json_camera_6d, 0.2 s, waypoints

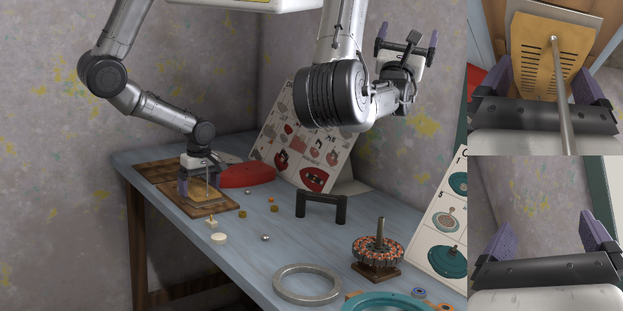R 377 -259 1256, 35 -82 45, 93 24 -28, 94. L -98 92 1662, -1 94 35, -86 16 -48, 89. Base. Camera 696, 1 -94 -34
{"right": {"position": [0.377, -0.259, 1.256], "rotation": [-0.126, -0.517, -0.847, 0.930, 0.237, -0.283], "gripper": 0.094}, "left": {"position": [-0.098, 0.092, 1.662], "rotation": [0.505, 0.307, -0.807, -0.863, 0.164, -0.478], "gripper": 0.089}, "base": [0.000, 0.000, 0.000]}

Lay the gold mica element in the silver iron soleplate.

{"right": {"position": [0.377, -0.259, 1.256], "rotation": [-0.126, -0.517, -0.847, 0.930, 0.237, -0.283], "gripper": 0.094}, "left": {"position": [-0.098, 0.099, 1.665], "rotation": [0.505, 0.288, -0.813, -0.863, 0.162, -0.478], "gripper": 0.083}, "base": [0.000, 0.000, 0.000]}
